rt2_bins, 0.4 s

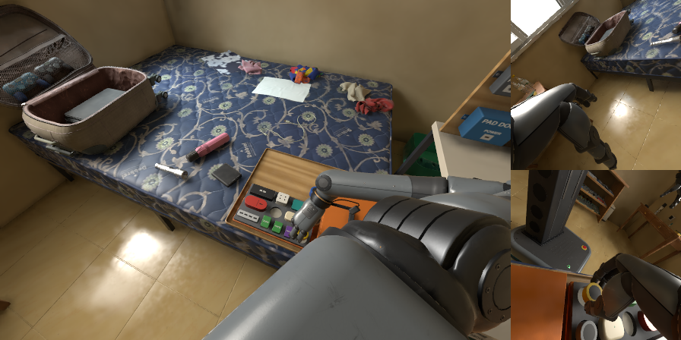R 224 -347 59, 0 -1 -100, 1 100 -1, 32, tips 17 21 123, 26 70 125, 6 70 124, -13 42 57. L 419 439 334, 0 0 -100, -100 0 0, 96, tips 17 13 122, 29 -106 123, 6 -107 125, -18 -107 121. Base. Head -38 50. Camera 111 -48 723, 51 -40 -76, -62 -79 0

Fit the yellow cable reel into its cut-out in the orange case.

0 128 128 122 128 128 128 210 128 128 128 128 128 128 128 128 128 128 128 128 128 128 128 128 128 128 0 128 128 128 128 128 128 128 128 128 128 128 128 128 128 128 128 128
